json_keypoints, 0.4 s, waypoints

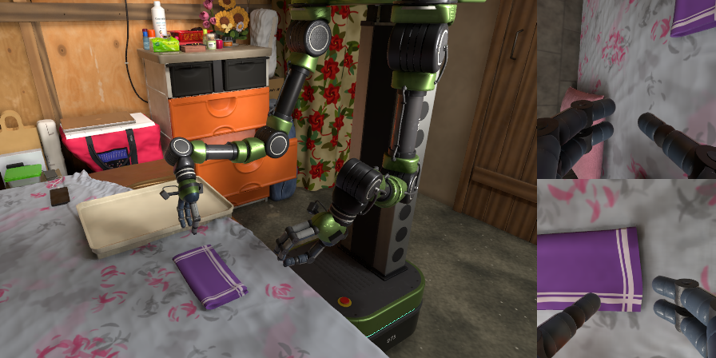R 591 -131 578, 9 12 -99, 2 -99 -11, 46, tips 0 -32 145, 12 31 146, -12 31 146. L 517 288 691, 82 -26 -51, -53 0 -85, 20, tips 0 19 146, 12 -18 146, -12 -18 146. Base. Camera 911 847 1192, -48 -77 -41, -85 53 0
{"right": {"points": [581.0, -144.4, 697.0, 590.8, -97.8, 582.0, 592.1, -163.3, 574.4], "thumb": [0.0, -32.0, 145.3], "index": [11.5, 30.9, 146.4], "middle": [-11.5, 31.3, 146.2]}, "left": {"points": [418.7, 318.8, 752.7, 506.4, 288.1, 674.1, 527.7, 288.1, 708.2], "thumb": [0.0, 19.0, 145.6], "index": [11.5, -18.2, 146.4], "middle": [-11.5, -18.4, 146.3]}, "base": [0.0, 0.0, 0.000]}

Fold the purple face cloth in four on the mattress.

{"right": {"points": [592.3, -123.5, 604.9, 592.1, -84.6, 486.7, 592.6, -150.5, 483.4], "thumb": [0.0, -32.5, 146.1], "index": [11.5, 30.5, 146.4], "middle": [-11.5, 31.5, 146.1]}, "left": {"points": [418.8, 318.8, 752.7, 506.5, 288.1, 674.2, 527.7, 288.1, 708.1], "thumb": [0.0, 18.9, 145.7], "index": [11.5, -18.4, 146.2], "middle": [-11.5, -18.5, 146.4]}, "base": [-0.1, 0.0, 0.001]}
